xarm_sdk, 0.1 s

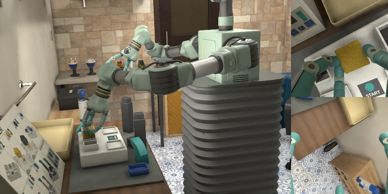R 479 -322 1049, 59 6 -81, 48 -82 29, 142, tips 0 -82 147, 71 41 147, -71 41 147. L 650 113 902, 41 1 -91, 7 -100 2, 28, tips 0 52 147, 6 -4 146, -6 -4 146. Base. Camera 616 1320 1334, -16 -96 -25, -98 18 -5
right.set_servo_cartesian([479.4, -322.0, 1048.9, 160.1, -30.8, 41.0])
right.set_gripper_position(850)
right.move_thumb(0.0, -81.8, 146.7)
right.move_index(70.7, 40.8, 146.7)
right.move_middle(-70.8, 40.8, 146.7)
left.set_servo_cartesian([649.6, 112.8, 901.8, 178.8, -23.9, 4.5])
left.set_gripper_position(169)
left.move_thumb(0.0, 52.4, 146.8)
left.move_index(5.8, -3.7, 146.0)
left.move_middle(-5.7, -3.9, 146.2)
base.move(0.0, 0.0, 0.0)

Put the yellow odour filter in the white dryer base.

right.set_servo_cartesian([479.3, -322.1, 1048.8, 160.1, -30.8, 41.0])
right.move_middle(-70.7, 40.8, 146.8)
left.set_servo_cartesian([649.4, 113.3, 895.4, 178.8, -23.9, 4.5])
left.set_gripper_position(80)
left.move_thumb(0.0, 39.7, 145.6)
left.move_index(-6.2, 3.7, 137.7)
left.move_middle(7.2, 4.0, 138.0)
